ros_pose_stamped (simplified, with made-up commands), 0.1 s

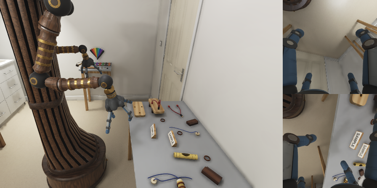R 370 -421 150, 32 -1 -95, 64 -74 22, 115, tips 0 -67 179, 146 0 158, 0 67 179, -146 0 158. L 239 424 190, 23 26 -94, -87 48 -8, 195, tips 0 110 179, 110 0 179, 0 -110 179, -110 0 179. Base. Camera 175 -1236 757, 34 83 -45, 94 -35 6
right_pose: {position: {x: 0.3705, y: -0.4205, z: 0.1501}, orientation: {x: 0.920, y: 0.358, z: 0.148, w: 0.063}}
right_gripper: {position: 0.1145}
right_thumb: {thumb_x: 0.0000, thumb_y: -0.0669, thumb_z: 0.1790}
right_index: {index_x: 0.1459, index_y: 0.0000, index_z: 0.1576}
right_middle: {middle_x: 0.0000, middle_y: 0.0672, middle_z: 0.1791}
right_ring: {ring_x: -0.1459, ring_y: 0.0000, ring_z: 0.1576}
left_pose: {position: {x: 0.2394, y: 0.4241, z: 0.1899}, orientation: {x: -0.505, y: 0.845, z: 0.052, w: 0.166}}
left_gripper: {position: 0.1954}
left_thumb: {thumb_x: 0.0000, thumb_y: 0.1098, thumb_z: 0.1788}
left_index: {index_x: 0.1098, index_y: 0.0000, index_z: 0.1788}
left_middle: {middle_x: 0.0000, middle_y: -0.1098, middle_z: 0.1788}
left_ring: {ring_x: -0.1098, ring_y: 0.0000, ring_z: 0.1788}
base: {forward: 0.0000, left: 0.0000, turn_left: 0.000}

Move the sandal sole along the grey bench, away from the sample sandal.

right_pose: {position: {x: 0.3721, y: -0.4165, z: 0.1504}, orientation: {x: 0.918, y: 0.362, z: 0.148, w: 0.062}}
right_gripper: {position: 0.1151}
right_thumb: {thumb_x: 0.0000, thumb_y: -0.0671, thumb_z: 0.1790}
right_index: {index_x: 0.1463, index_y: 0.0000, index_z: 0.1578}
right_middle: {middle_x: 0.0000, middle_y: 0.0678, middle_z: 0.1783}
right_ring: {ring_x: -0.1463, ring_y: 0.0000, ring_z: 0.1578}
left_pose: {position: {x: 0.2383, y: 0.4244, z: 0.1900}, orientation: {x: -0.505, y: 0.845, z: 0.052, w: 0.166}}
left_middle: {middle_x: 0.0000, middle_y: -0.1099, middle_z: 0.1788}
base: {forward: -0.0003, left: 0.0001, turn_left: 0.000}
